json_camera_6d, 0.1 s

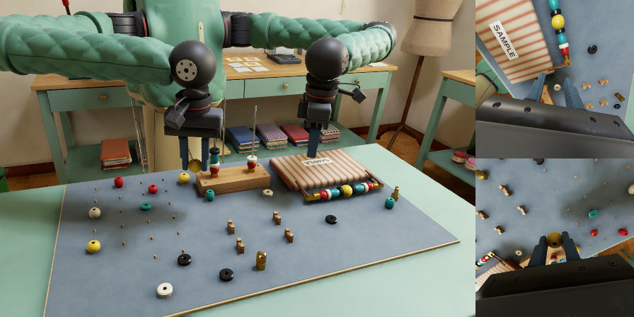R -91 11 731, -4 88 47, -100 -6 3, 30. L 177 -25 818, -4 88 48, -20 46 -87, 36. Camera 500, 4 -88 -48
{"right": {"position": [-0.091, 0.011, 0.731], "rotation": [-0.057, 0.470, -0.881, -0.998, -0.059, 0.032], "gripper": 0.030}, "left": {"position": [0.177, -0.025, 0.818], "rotation": [0.979, 0.133, -0.156, -0.201, 0.460, -0.865], "gripper": 0.036}}

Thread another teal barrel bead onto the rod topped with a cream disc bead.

{"right": {"position": [-0.084, -0.033, 0.732], "rotation": [-0.056, 0.473, -0.879, -0.998, -0.060, 0.032], "gripper": 0.027}, "left": {"position": [0.225, 0.000, 0.812], "rotation": [0.988, 0.108, -0.111, -0.149, 0.467, -0.872], "gripper": 0.036}}
